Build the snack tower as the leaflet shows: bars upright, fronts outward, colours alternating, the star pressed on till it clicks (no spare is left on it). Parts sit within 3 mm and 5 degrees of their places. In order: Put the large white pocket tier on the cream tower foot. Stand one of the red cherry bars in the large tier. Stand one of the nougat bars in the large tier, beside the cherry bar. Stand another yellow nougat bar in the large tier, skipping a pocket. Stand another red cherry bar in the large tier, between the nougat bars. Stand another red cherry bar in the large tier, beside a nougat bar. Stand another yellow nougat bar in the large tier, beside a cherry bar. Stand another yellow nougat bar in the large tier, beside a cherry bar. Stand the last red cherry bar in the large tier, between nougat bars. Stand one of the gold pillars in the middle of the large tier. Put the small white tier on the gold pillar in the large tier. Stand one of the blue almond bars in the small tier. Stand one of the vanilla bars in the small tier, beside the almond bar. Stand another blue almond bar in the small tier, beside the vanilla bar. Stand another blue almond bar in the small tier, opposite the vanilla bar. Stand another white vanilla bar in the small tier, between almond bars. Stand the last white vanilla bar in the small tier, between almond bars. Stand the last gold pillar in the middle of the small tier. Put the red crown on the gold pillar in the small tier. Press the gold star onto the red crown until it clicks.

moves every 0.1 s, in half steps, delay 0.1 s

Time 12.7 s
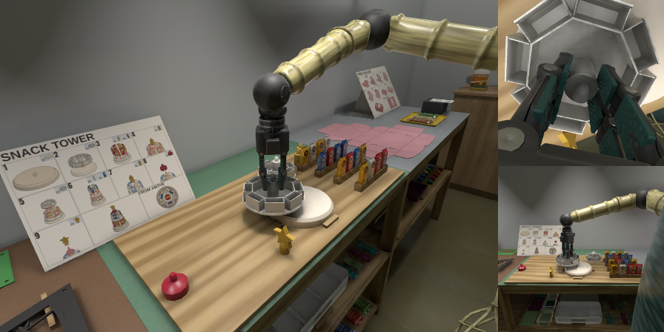C524 R515583410500600499600500493029e601495485

R581498525e555498547
R562500517e538504532
R535510510
R516518506
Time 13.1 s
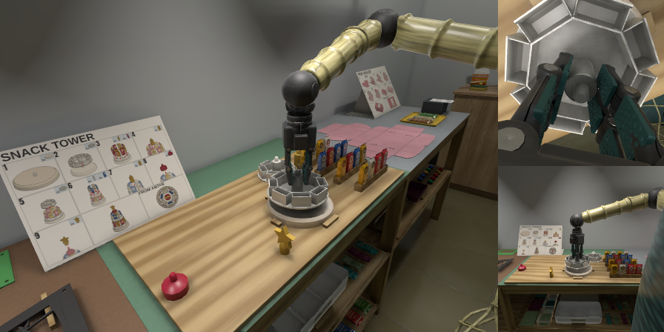C524 R531583415500600499600500493029e613494495

R506520501
R502518499
R499516498
R499516498
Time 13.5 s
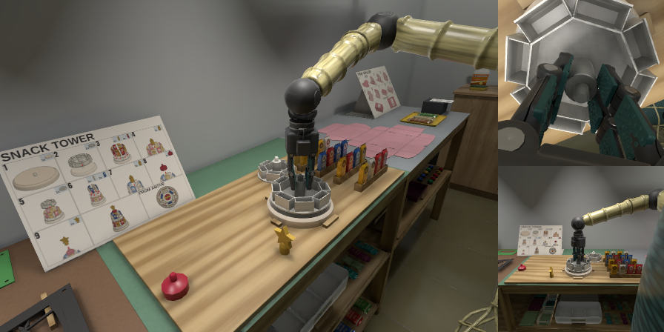C524 R533588415501600499600499493029e614496497

hold
hold
hold
R502500499500500500512
R500500500
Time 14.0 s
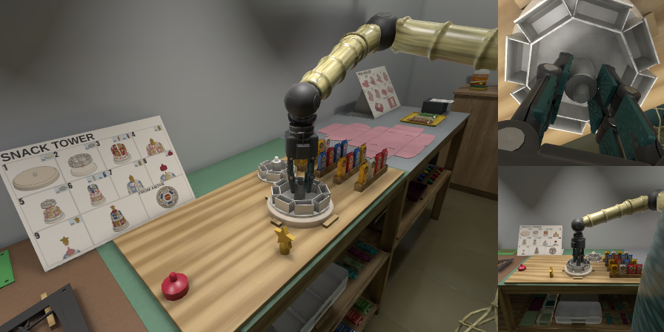C524 R532590415501600499600499493029e613496496

R500498500
hold
R502490499
R502474499
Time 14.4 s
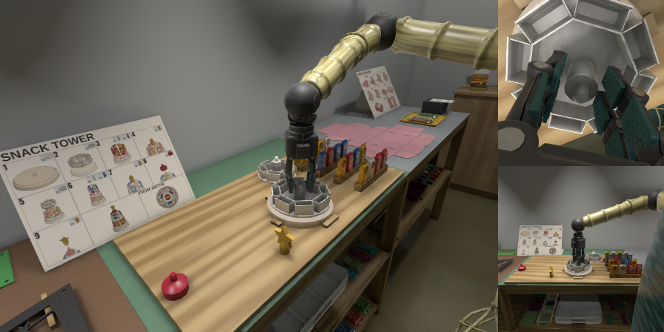C524 R532590415501600499600499493041e613496496

R503452501e508486502
R504434502502502499500e516478506
R518442517502508499492
R542468537500518500500
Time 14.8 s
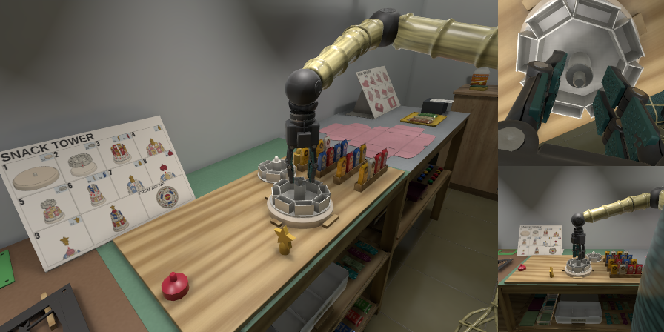C524 R533580416501600499600499492041e616493497

R566488557500528500500
R582496573500534500500e594514558
R591498579500538500500e609526562
R592498581501540497500e616526560
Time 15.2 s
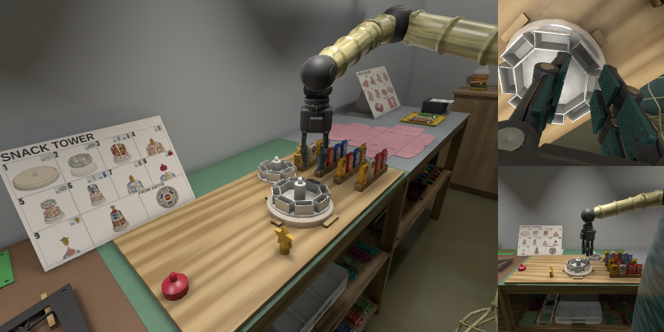C524 R546576428500600499596500473033e632492507

R595500581501540497500e622530554
R593500582502540499500e629540549
R593500582502538499500
R590502577501538497500
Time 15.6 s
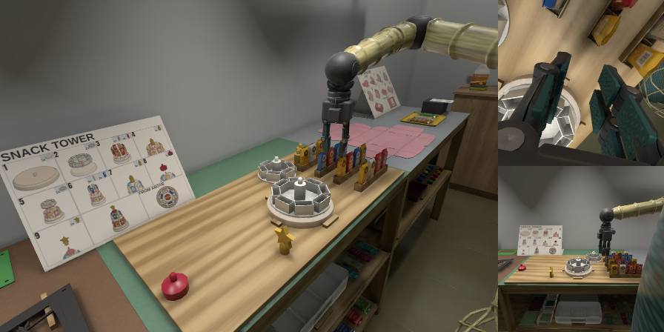C524 R567575446500600499584500445033e660500520

R574508564501532497500
R551520545501522497500
R527520526503512498500
R510512508
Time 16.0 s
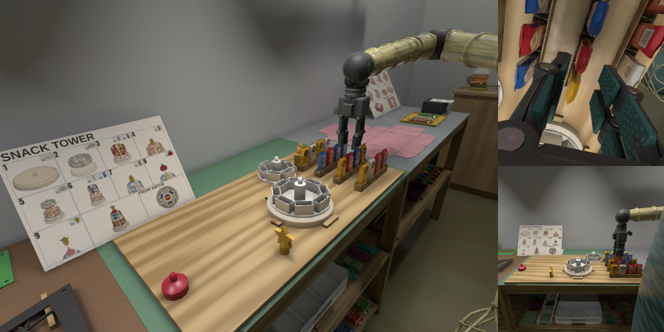C524 R583578460500600499569499427033e683510525

hold
hold
hold
R499520498
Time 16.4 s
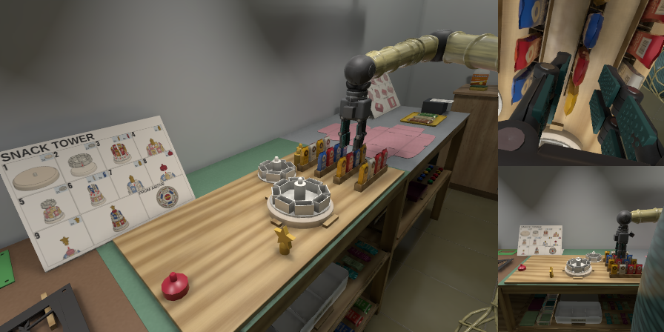C524 R584579461501600500567500426033e685511525

R501540497
R502552499
R499552498498498501500
R499542498
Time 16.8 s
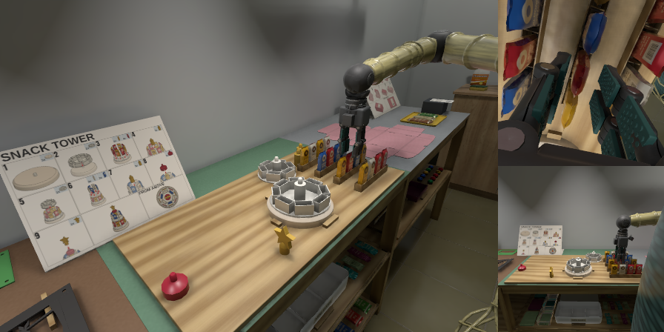C524 R584587461501600500567499426033e684512525

R501526497500500500500
R502512499
R502502499500500500475
hold
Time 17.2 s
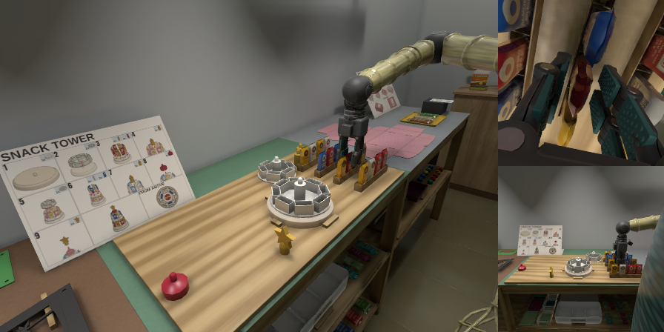C524 R584594461501600500568499427033e682513525

hold
hold
hold
hold
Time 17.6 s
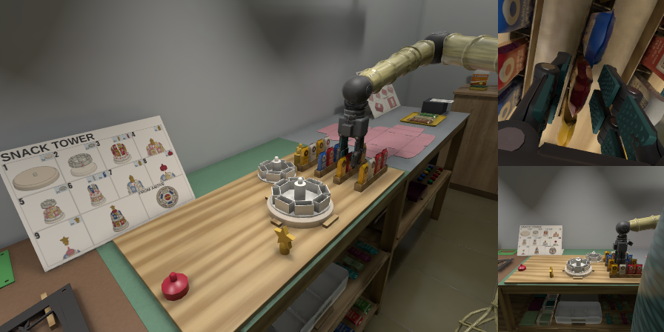C524 R584594461501600500568499427027e683513525

hold
hold
R499498498
R499484498
R500466500
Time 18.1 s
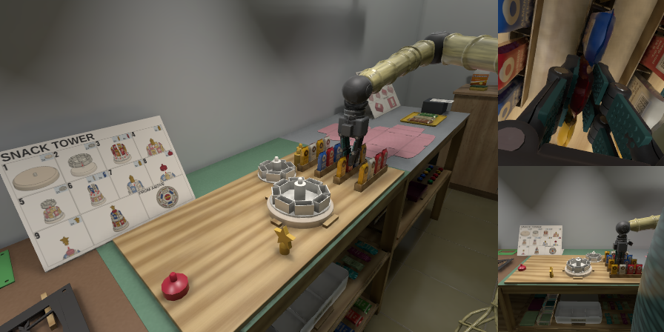C524 R584594461501600499568499427015e682513525

R502436499
R499412498e510496501
R499406498e507492500
R498414497
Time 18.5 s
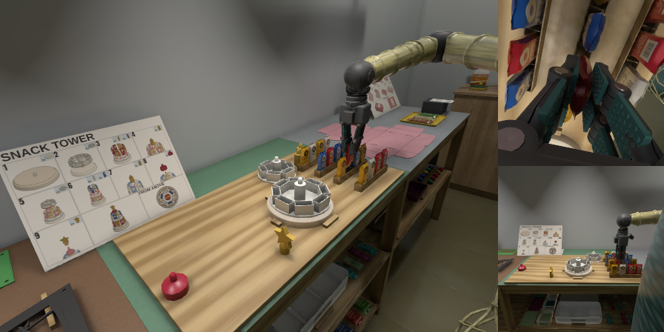C524 R584580461501600499568499427015e685512525

R486436483500494500500
R474464464500484500500
R456486441502472499500
R441496422500462500500
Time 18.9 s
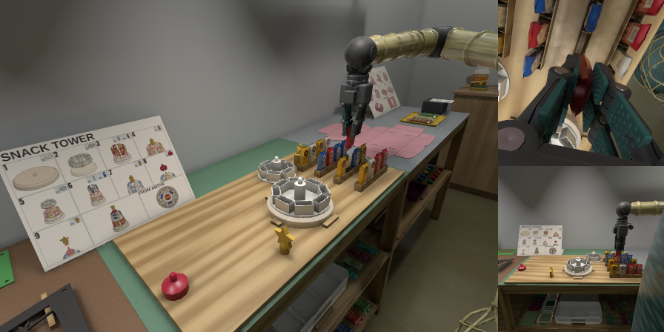C524 R581567457501600499572499431015e680506524

R432498411500458500500e384450469
R432498408498456501500
R432500408498456501500
R432502408498456501500
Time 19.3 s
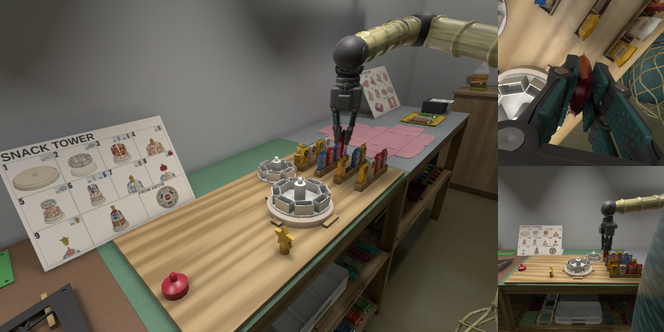C524 R567566439502600500590499456015e656495517

R433514410498458501500e396478451
R439528418497460502500e404500453
R456536441497470502500
R473534463499482503500
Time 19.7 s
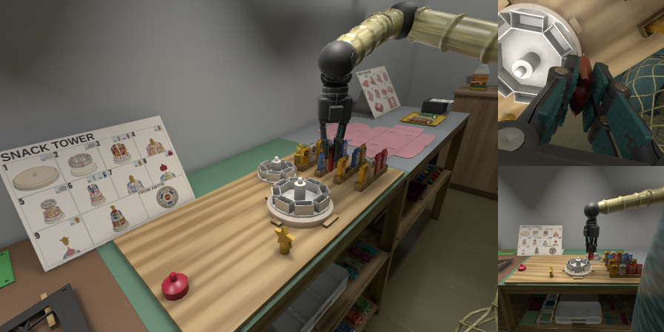C524 R553569419502600500599498487015e632489506

R489518483499492503500
R497504495
hold
hold
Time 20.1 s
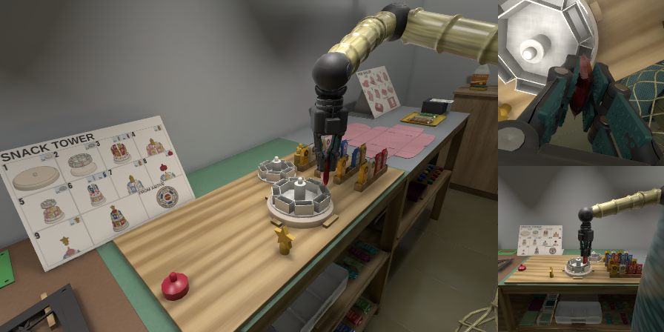C524 R549574414501600500600499495015e625490503

R500500500
hold
R501508502
R503524501
R502536499
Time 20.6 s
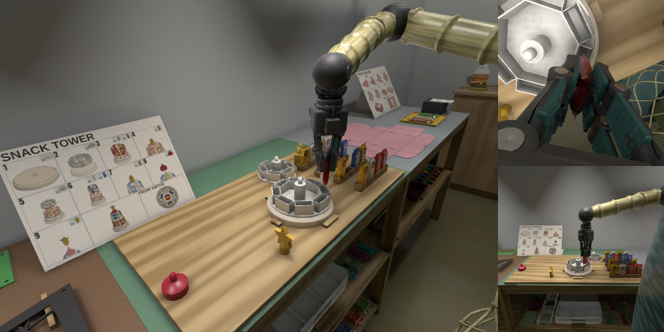C524 R549575415501600500600499495015e626490503

R500540500e489522498
R502538499
R502530499500500500500
R502518499
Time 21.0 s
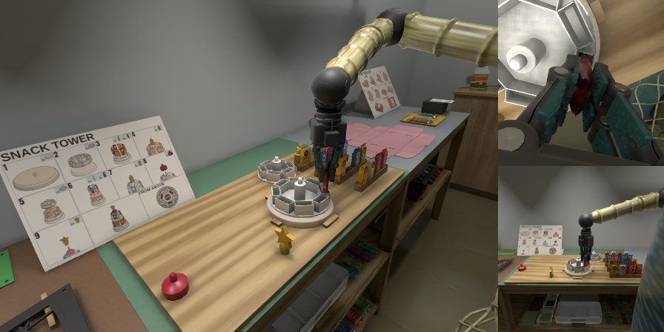C524 R549583415501600500600499495015e624494503

hold
R500500500
hold
hold
